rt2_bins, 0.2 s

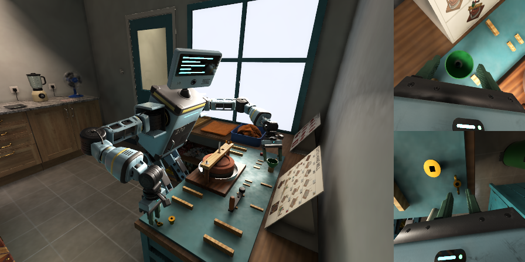R 350 -550 38, -1 0 -100, 11 -99 0, 30. L 684 141 97, 28 -38 -88, -81 -59 0, 86. Base. Camera 800 -944 651, -49 79 -35, 85 53 1

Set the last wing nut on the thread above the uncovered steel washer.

0 128 128 126 128 128 133 186 128 128 128 128 128 128 57 128 128 128
